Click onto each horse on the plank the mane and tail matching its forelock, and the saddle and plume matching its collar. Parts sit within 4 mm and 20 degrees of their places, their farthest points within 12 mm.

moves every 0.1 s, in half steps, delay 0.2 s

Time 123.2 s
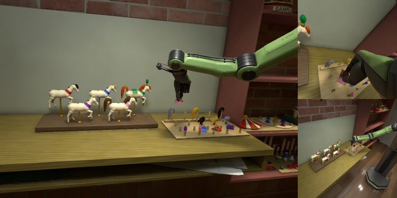C514 R541560501504600506551493585004t515533625i516558626m507545563r490543556e599516465

B541500496
B551500495
B559500494
B563499494
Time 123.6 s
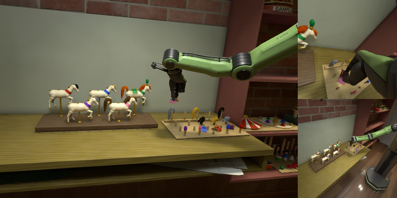C514 R532560499504600506552493585004t515533625i516558626m507545563r490543556e590516463

B563499494
B559500496
B552500498
R502498499 B542500497
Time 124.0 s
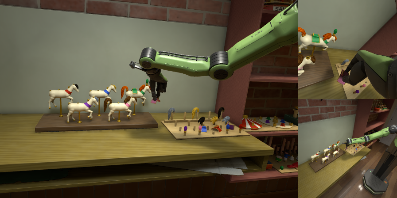C514 R509560495505600506553493584004t515533625i516558626m507545563r490543556e567516458

B529500497
B514500498
hold
hold
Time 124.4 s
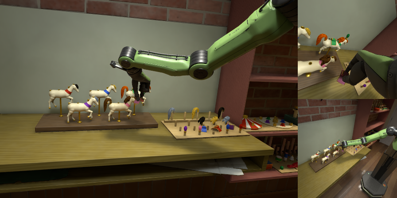C514 R491561491505600506554493584004t515533625i516558626m507545563r490543556e549516454

hold
hold
hold
hold
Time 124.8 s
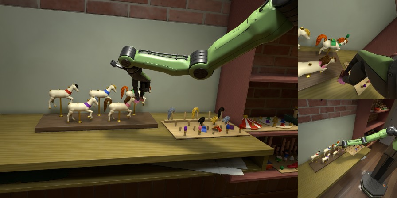C514 R492560492504600506554493584004t515533625i516558626m507545563r490543556e549516454

hold
R492490505498492501500
R479482511498482501500
R467476519497472502500
